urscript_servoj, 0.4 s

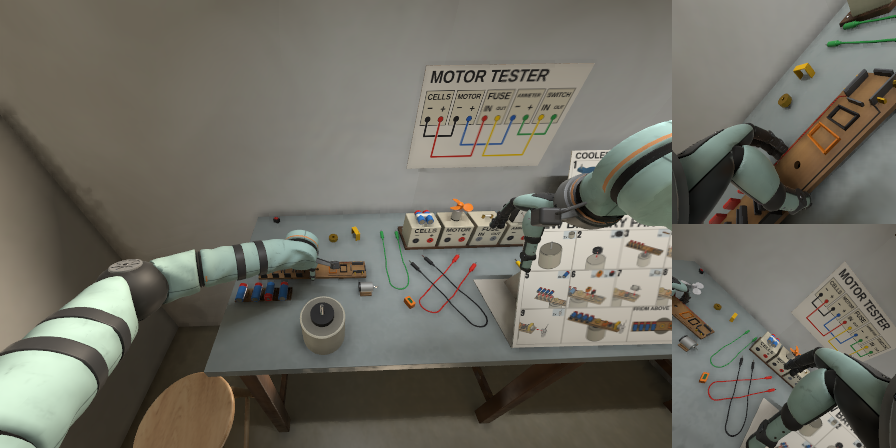R joints 60 77 -26 127 108 -113 95, 451 -255 1116, 0 0 -100, 100 1 0, 81, tips 13 -10 103, 18 89 104, 3 90 105. L joints 70 37 -74 80 58 -75 97, 604 115 838, 0 0 -100, -100 -9 0, 52, tips 12 -7 105, 18 -71 106, 3 -72 105. Torso joints 260. Base. Camera 140 6 1397, 77 7 -64, 8 -100 -1
servoj([1.0538, 1.3496, -0.4516, 2.2230, 1.8890, -1.9636, 1.6598]) # right
rq_move(0) # right
set_thumb([0.013, -0.010, 0.103]) # right
set_index([0.018, 0.089, 0.104]) # right
set_middle([0.003, 0.090, 0.105]) # right
servoj([1.2152, 0.6443, -1.2957, 1.3945, 1.0083, -1.3031, 1.6851]) # left
rq_move(90) # left
set_thumb([0.012, -0.007, 0.105]) # left
set_index([0.018, -0.071, 0.106]) # left
set_middle([0.003, -0.072, 0.105]) # left
set_torso([0.260])
set_base([0.000, 0.000, 0.0000])

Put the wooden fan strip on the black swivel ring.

servoj([1.0525, 1.3502, -0.4512, 2.2244, 1.8883, -1.9629, 1.6602]) # right
servoj([1.2976, 0.7122, -1.2656, 1.4961, 1.1414, -1.4164, 1.7054]) # left
rq_move(137) # left
set_thumb([0.014, -0.035, 0.100]) # left
set_index([0.017, -0.052, 0.103]) # left
set_middle([0.003, -0.063, 0.104]) # left
